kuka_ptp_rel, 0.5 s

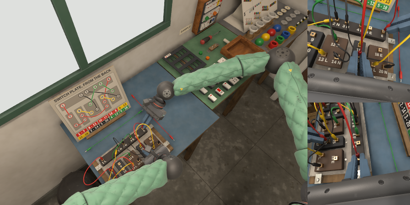R joints 98 42 -110 105 -51 40 -55, 752 -26 72, -6 71 -70, 100 9 0, 7. L joints 109 31 -121 135 -139 79 117, 642 52 72, 71 1 -71, 2 -100 0, 7. Torso joints 581. Base. Camera 394 245 1028, 38 -35 -86, -66 -75 2

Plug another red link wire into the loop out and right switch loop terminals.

R: PTP_REL {A1 -0.07, A2 0.00, A3 -0.03, A4 0.02, A5 -0.06, A6 -0.08, A7 -0.02}
R: GRIP(0.4)
L: PTP_REL {A1 -0.05, A2 -0.03, A3 -0.04, A4 -0.08, A5 -0.05, A6 0.01, A7 -0.06}
L: GRIP(22.1)
